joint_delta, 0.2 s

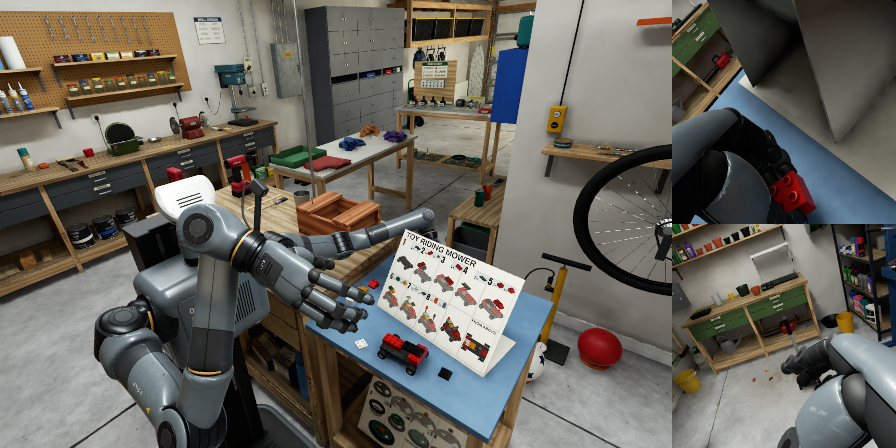R joints 78 17 -12 114 32 -114 101, 538 13 1358, 33 75 -57, 91 -41 -1, 96, tips 17 -13 122, 29 106 123, 6 107 125, -18 107 121. L joints 0 63 42 56 80 -93 -70, 344 741 868, 0 0 -100, -90 43 0, 26, tips 17 -25 123, 25 -68 125, 6 -68 124, -13 -41 58. Torso joints 603. Base. Camera 832 -306 1687, -61 65 -46, 75 66 -7

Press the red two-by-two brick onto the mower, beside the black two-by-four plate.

R500500499499500500500500t500500500i500500500m500500500r500500500 L498530551469528472490485t502483495i499510498m500509497r500500500 B500500500
